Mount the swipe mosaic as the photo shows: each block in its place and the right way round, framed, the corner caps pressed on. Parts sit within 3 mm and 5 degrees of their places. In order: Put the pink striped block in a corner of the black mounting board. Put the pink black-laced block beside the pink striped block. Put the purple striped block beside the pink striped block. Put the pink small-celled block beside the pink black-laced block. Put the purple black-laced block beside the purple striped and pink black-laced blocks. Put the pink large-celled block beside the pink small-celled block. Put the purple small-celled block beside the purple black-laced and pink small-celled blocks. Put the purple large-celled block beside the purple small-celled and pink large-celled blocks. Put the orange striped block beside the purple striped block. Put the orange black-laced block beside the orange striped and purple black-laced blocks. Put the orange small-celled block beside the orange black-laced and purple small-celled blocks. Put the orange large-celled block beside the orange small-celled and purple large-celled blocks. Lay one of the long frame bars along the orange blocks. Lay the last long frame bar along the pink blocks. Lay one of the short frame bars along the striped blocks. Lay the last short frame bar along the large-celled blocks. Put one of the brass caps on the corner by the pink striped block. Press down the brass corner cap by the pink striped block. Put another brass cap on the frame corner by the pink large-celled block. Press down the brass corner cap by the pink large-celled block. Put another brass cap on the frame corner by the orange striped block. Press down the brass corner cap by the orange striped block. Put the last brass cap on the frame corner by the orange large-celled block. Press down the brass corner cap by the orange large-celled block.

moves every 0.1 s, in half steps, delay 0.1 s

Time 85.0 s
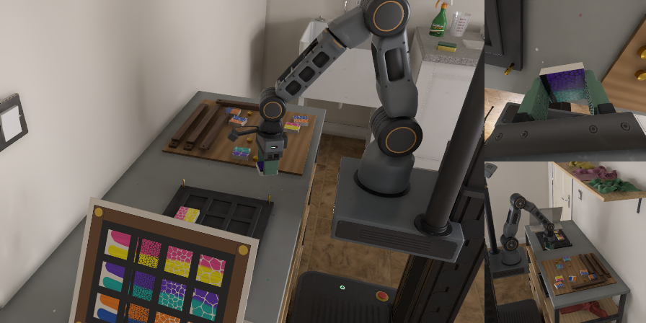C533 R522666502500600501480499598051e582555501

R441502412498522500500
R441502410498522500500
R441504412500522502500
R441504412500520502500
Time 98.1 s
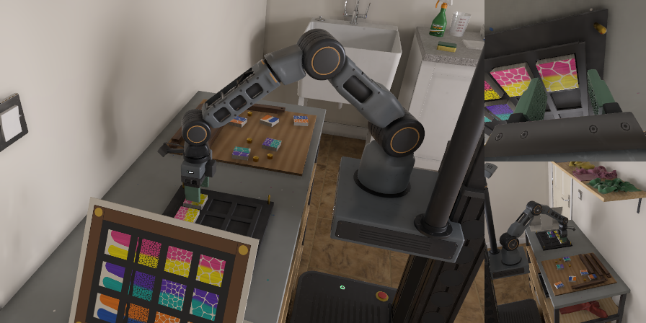C533 R477671482499600500524500597062e548578492

R553474575500504500500
R558482582500504500500
R560486584500504500500
R562490585500506500500
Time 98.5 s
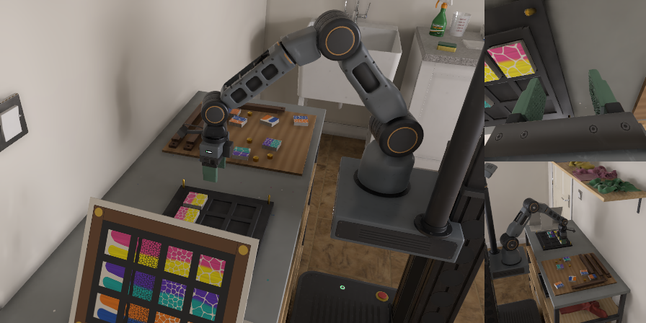C533 R488666499499600500527500596062e557569499

R560492584
R560496584500504498500
R559498586500504498500
R560498584500504500500
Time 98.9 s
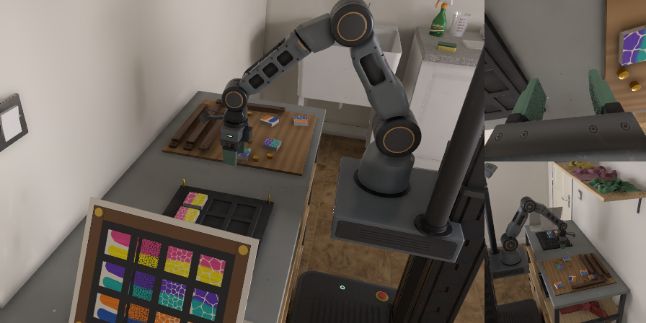C533 R501665517499600500530501595062e566563506

R560500584502504500500
R562504585502506498500
R560506584
R559508586500504500500
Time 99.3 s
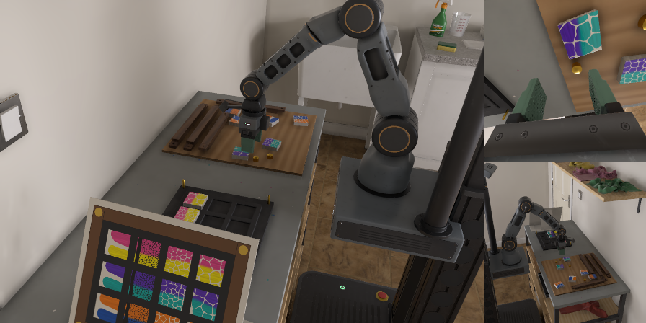C533 R515665536499600500534500594062e573560512

R558510582500504500500
R555514576500504498500
R548516569
R535518555502502500500
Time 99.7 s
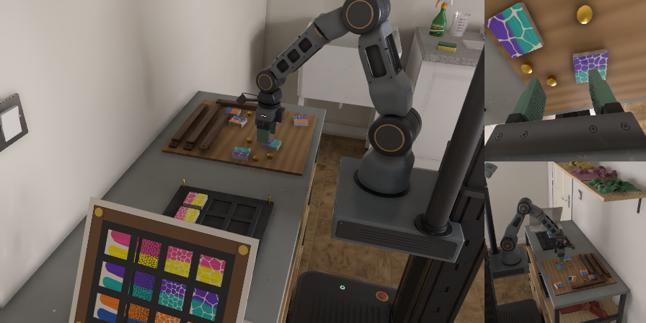C533 R527668553499600500536501593062e577559519

R525516538
R512510518
hold
R500500500
